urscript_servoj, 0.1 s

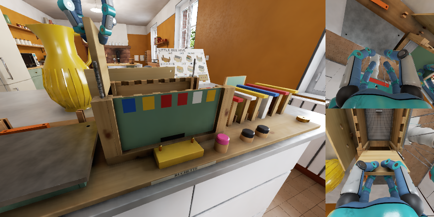R joints 119 27 -91 77 -56 83 112, 437 15 242, -2 2 -100, -73 68 3, 11, tips 0 -11 122, 12 0 122, 0 13 123, -12 0 123. L joints 102 57 -71 106 -69 96 59, 409 168 259, 1 0 -100, 97 -22 1, 30, tips 0 22 123, 22 0 123, 0 -22 123, -22 0 123. Torso joints 482. Base. Head -17 24. Camera 165 -27 210, 87 -27 -41, -30 -96 0
servoj([2.0697, 0.4632, -1.5848, 1.3377, -0.9840, 1.4457, 1.9620]) # right
rq_move(234) # right
set_thumb([0.000, -0.011, 0.122]) # right
set_index([0.012, 0.000, 0.122]) # right
set_middle([0.000, 0.013, 0.123]) # right
set_ring([-0.012, 0.000, 0.123]) # right
servoj([1.7746, 1.0031, -1.2306, 1.8527, -1.1969, 1.6824, 1.0353]) # left
rq_move(194) # left
set_thumb([0.000, 0.022, 0.123]) # left
set_index([0.022, 0.000, 0.123]) # left
set_middle([0.000, -0.022, 0.123]) # left
set_ring([-0.022, 0.000, 0.123]) # left
set_torso([0.482])
set_base([0.000, 0.000, 0.0000])
set_head([-0.3001, 0.4194])

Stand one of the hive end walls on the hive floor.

servoj([2.0656, 0.4648, -1.5874, 1.3452, -0.9874, 1.4390, 1.9648]) # right
rq_move(254) # right
set_thumb([0.000, 0.012, 0.106]) # right
set_index([-0.021, 0.000, 0.094]) # right
set_middle([-0.001, -0.022, 0.092]) # right
set_ring([0.022, 0.000, 0.092]) # right
set_base([0.000, 0.000, 0.0005])
set_head([-0.2980, 0.4189])
